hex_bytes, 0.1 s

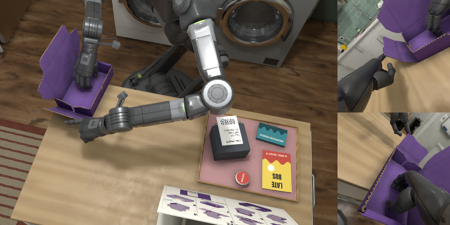R -254 1151 774, 1 100 2, -36 2 -93, 38, tips 15 20 124, 21 73 125, 4 73 125, -12 75 122, -28 77 109. L -216 1116 517, -7 100 1, 98 7 -17, 0, tips 31 -83 88, 27 -147 93, 5 -40 64, -10 -37 58, -21 -38 54. Base. Camera 1988, 4 87 48, 100 -5 0

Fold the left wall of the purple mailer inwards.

800800800800800800C4B7F47B681480083080A80081C80A8008008008008008008687FB7A57BF7FA7F2FFF8008008008007EE7E1800800800800800800800800800800800800
